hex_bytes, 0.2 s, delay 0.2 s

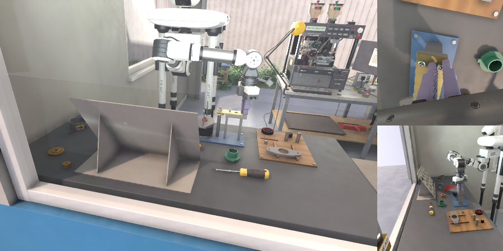R 258 366 934, 0 100 0, 19 0 -98, 9. Base. Camera 517, 2 43 90, 100 -4 0

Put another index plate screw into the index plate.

8008008008018003C8C71800800800
